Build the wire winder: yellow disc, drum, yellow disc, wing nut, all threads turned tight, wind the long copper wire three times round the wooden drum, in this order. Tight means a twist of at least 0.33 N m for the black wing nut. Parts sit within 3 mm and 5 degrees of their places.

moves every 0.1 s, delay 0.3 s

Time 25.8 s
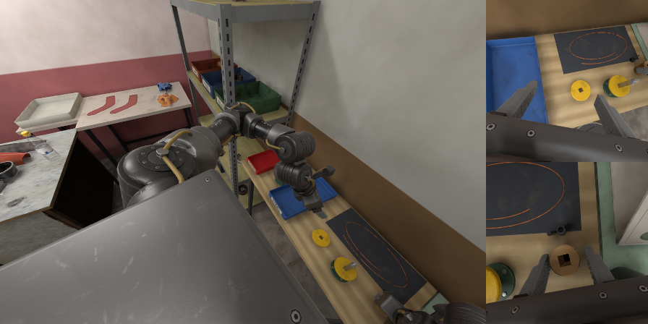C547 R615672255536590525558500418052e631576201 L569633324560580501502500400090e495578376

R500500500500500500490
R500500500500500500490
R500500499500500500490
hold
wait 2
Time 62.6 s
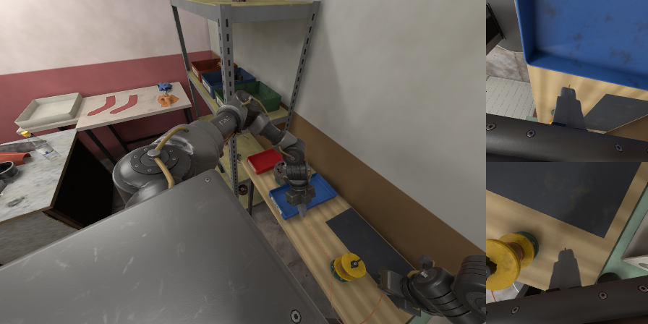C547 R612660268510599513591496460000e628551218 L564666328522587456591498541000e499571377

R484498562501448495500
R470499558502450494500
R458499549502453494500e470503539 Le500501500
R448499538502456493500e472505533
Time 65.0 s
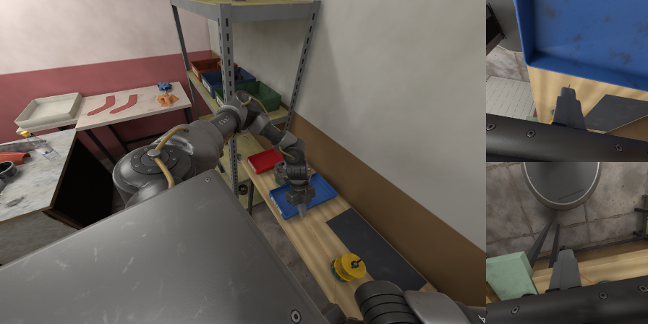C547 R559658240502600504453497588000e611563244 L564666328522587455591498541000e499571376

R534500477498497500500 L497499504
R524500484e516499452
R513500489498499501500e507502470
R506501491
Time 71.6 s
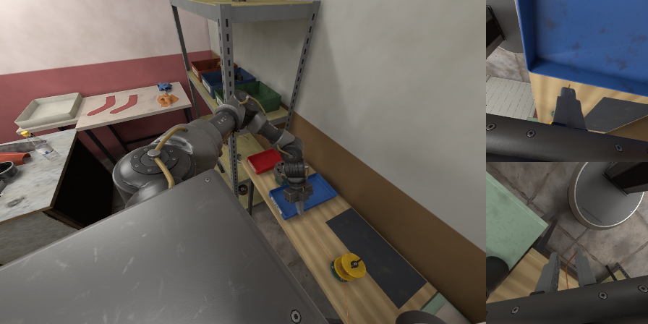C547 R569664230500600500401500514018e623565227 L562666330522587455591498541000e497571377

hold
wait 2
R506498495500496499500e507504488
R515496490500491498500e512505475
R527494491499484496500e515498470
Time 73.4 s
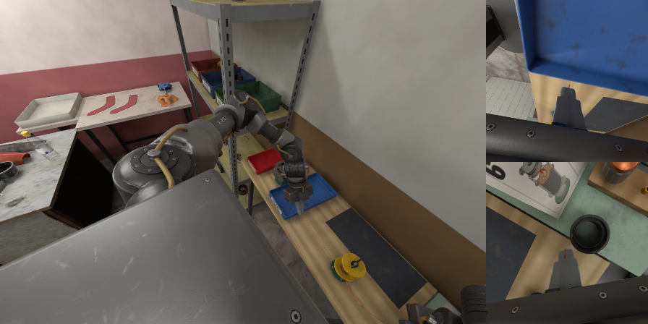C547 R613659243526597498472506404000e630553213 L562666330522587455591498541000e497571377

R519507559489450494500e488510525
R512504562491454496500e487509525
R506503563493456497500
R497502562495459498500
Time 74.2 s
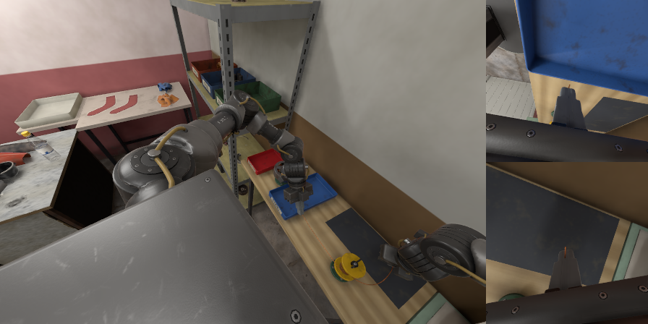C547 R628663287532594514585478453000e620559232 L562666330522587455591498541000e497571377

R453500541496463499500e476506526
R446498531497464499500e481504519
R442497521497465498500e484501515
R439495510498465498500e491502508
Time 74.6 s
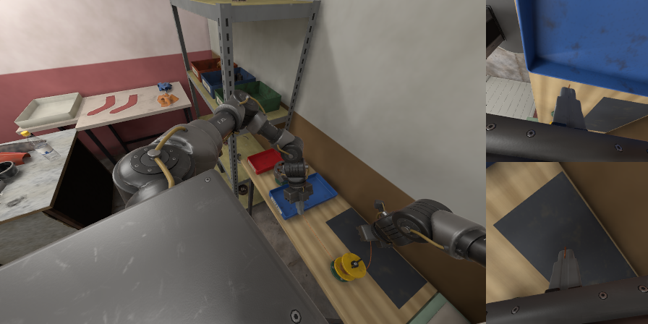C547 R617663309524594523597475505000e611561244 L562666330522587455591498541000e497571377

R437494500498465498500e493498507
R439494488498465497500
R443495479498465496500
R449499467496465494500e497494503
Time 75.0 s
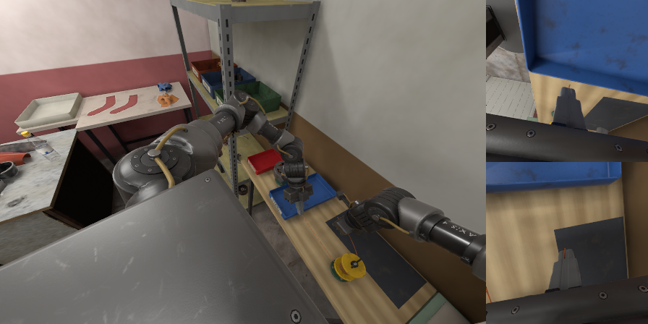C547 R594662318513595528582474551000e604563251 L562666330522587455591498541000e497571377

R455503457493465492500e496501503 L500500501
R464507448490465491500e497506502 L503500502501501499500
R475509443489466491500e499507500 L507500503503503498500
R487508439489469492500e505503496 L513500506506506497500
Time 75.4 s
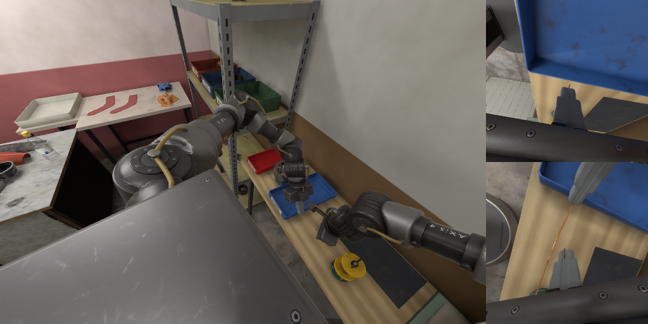C547 R572660310505596529546472584000e602559252 L562666330522587455591498541000e497571377

R500506437490472494500 L519499508508508496500
R513504439492475495500 L524500509510511495500
R524503444493478496500 L528500509512512495500
R534502454495483497500 L532500508513514495500e533489486
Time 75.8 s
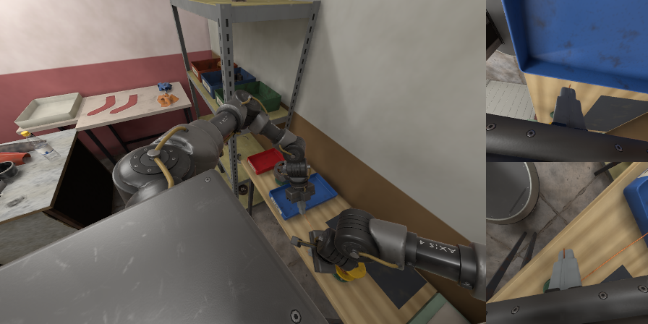C547 R561664289506598518499482598000e602561252 L565666331522588458593494537000e500570376

R540502465496487499500 L533500507513514495500e534489484
R544501478499490501500 L533500505513514495500
R544500489501492502500 L531500503513514496500
R539500498503495503500 L528500501512513496500
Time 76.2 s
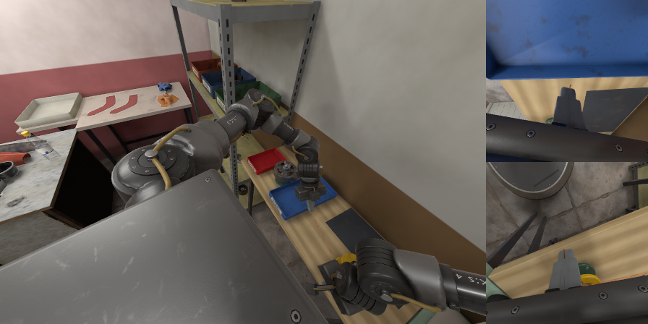C547 R570665267507599511468492594000e612559243 L576666335522592467597483519000e511567372

R531500504504497504500 L524499500510511497500
R521501507504498503500 L517500500508507498500
R512502506503499502500 L512500500505505499500
R506502503502500501500
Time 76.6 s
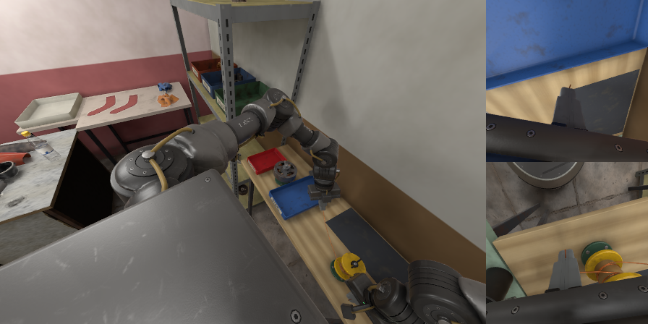C547 R586665261503599513457490590000e624557226 L589666336523595479597476497000e523564365

L502500501
hold
hold
L500500501501500500500
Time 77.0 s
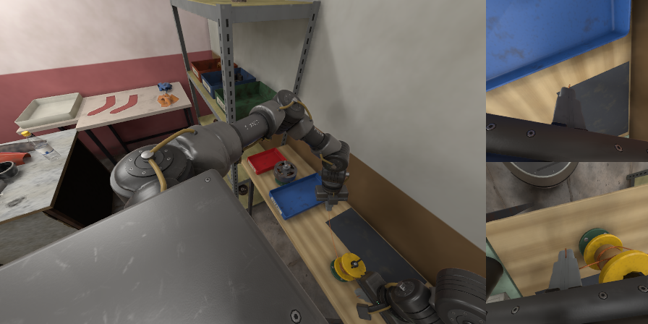C547 R592665264499598518455484588000e628558218 L594666336523596484596475487000e529564361

R501500498
R502501497
R502501497
hold
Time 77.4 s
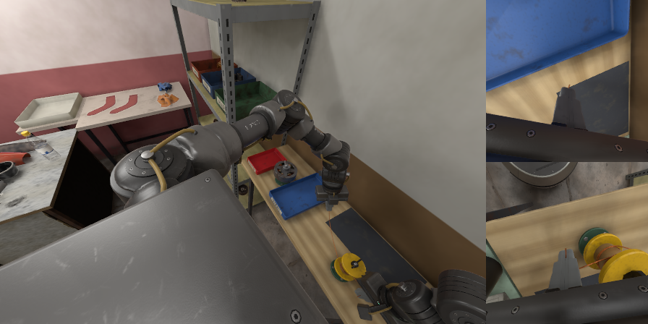C547 R592665264499598518455484588000e628558218 L594666336523596484596475486000e529564360

R502501497499501500500
hold
hold
R502501497499501500515 L500500501501499500515
hold
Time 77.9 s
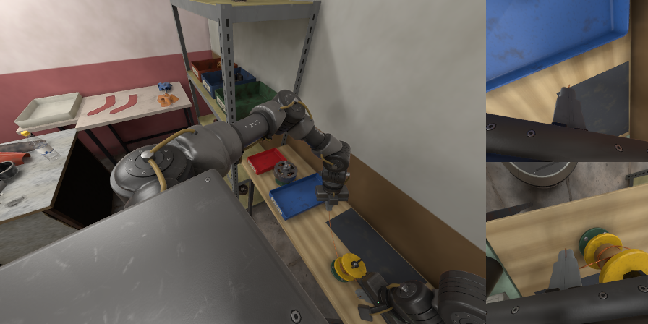C547 R593665263499598518455484588000e628558217 L594666335523596484596475486000e529563360

hold
hold
hold
hold
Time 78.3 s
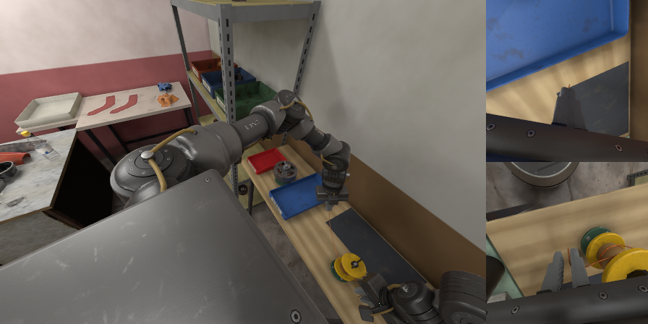C547 R593666263499599517455485588015e628558217 L594666336523596485596475486000e529563360

hold
hold
R500498500 L500499501
R500491499 L498491502
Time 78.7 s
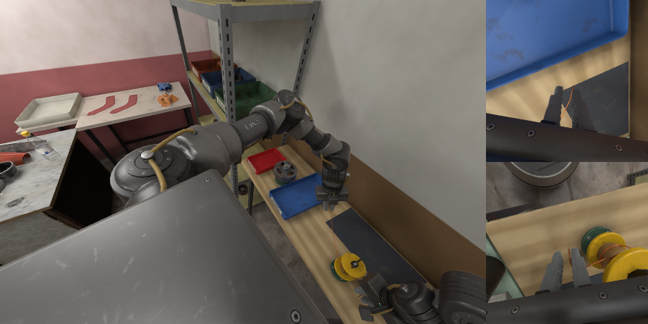C547 R593666263499599517456485588015e628558217 L594666336523596485596475487015e529563360

R500482497 L495482504
R500475494 L491473506
R501470491500500500515e503473492 L487469509500500500515
R501467484e504468486 L481465510
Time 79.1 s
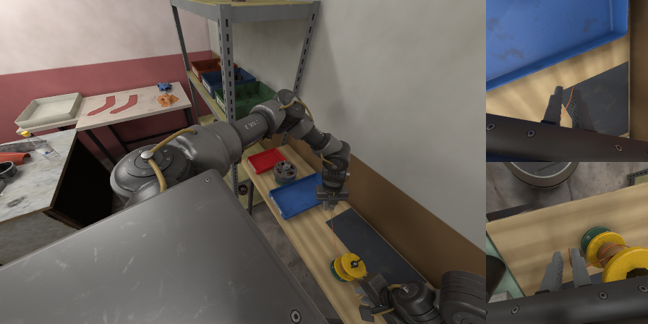C547 R593664263499599517456484588015e628557217 L594665336522596485596475486015e529563361

R503464475e505465480 L476464512e473471518
R504458466e505462472 L472462511e469470519
R503458467e504462470 L471460511e467471517
R500468476e501471477 L475469511e472478514
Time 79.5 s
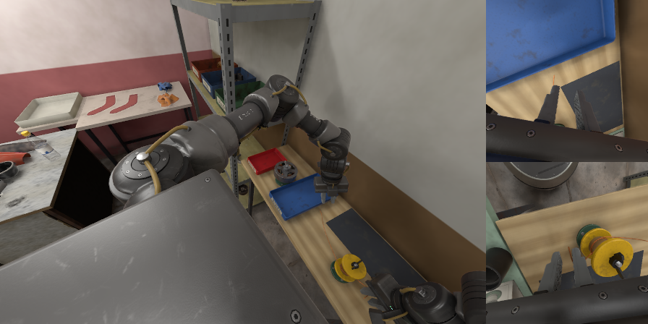C547 R592654260499598517455484588021e629547213 L589653338523596484596475486030e522554365

R499479487 L481479512
R500489496 L490491508
hold
hold
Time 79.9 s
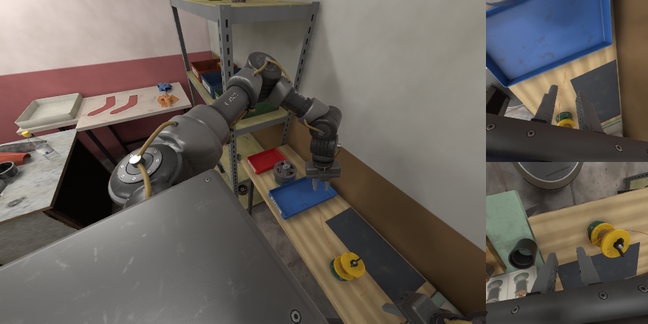C547 R593638250499598518456484588030e631533205 L578638345523596485596475486030e510543374

hold
hold
hold
L499501501
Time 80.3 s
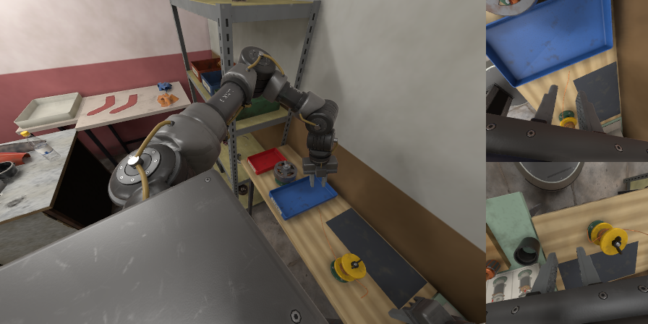C547 R593636247499599517456484588030e631531202 L575636346523596485596475486030e507541374

R499500501 L499501501
L499500501
hold
hold
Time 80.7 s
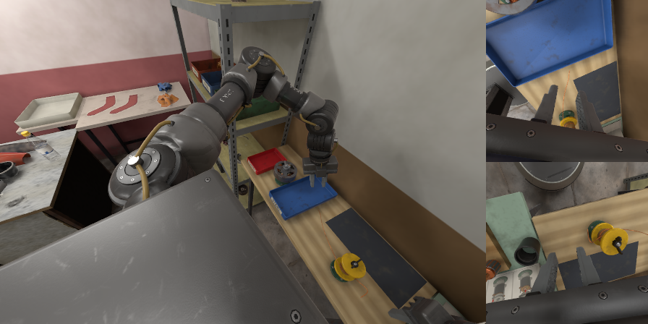C547 R593636248499599517456484588030e631531202 L575636346523596485596475486030e507541374

hold
hold
hold
hold
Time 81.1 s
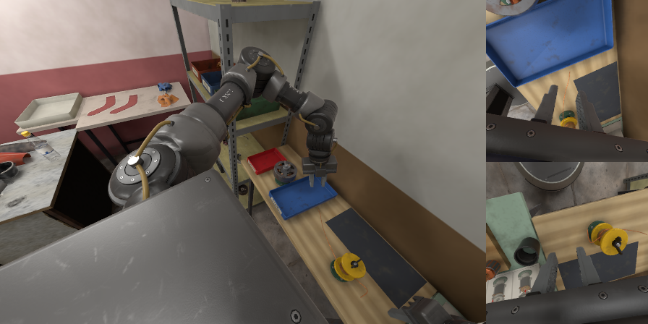C547 R593636248499599517456484588030e631531203 L575636346523596485596475486030e507541374

hold
hold
hold
hold
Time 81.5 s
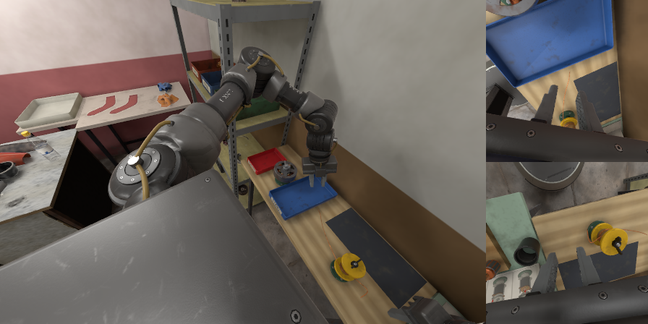C547 R593636248499599517456484588030e630531202 L575636346523596485596475486030e507541374

hold
hold
hold
hold
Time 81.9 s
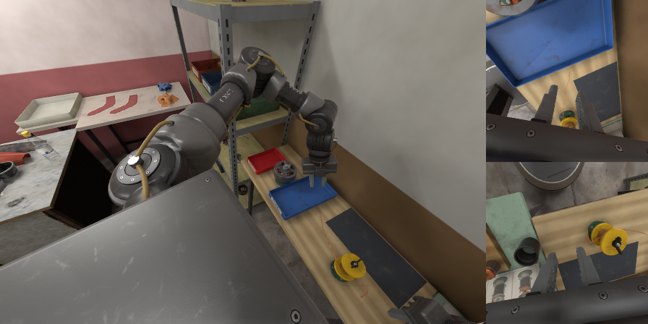C547 R593636248499599517456484588030e631531203 L575636346523596485596475486030e507541374

done
